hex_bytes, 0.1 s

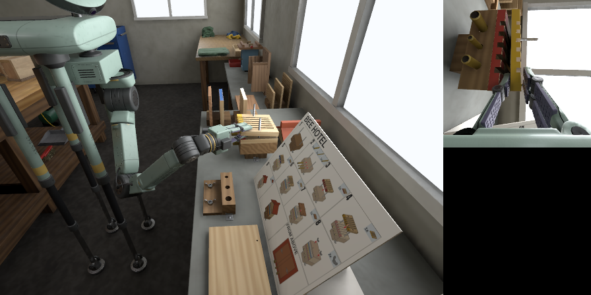R 75 423 733, 79 8 61, 7 -100 5, 23. Base. Camera 568, -1 56 83, 100 2 0

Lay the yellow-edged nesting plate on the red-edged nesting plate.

8037FC784800800800CDB800800800
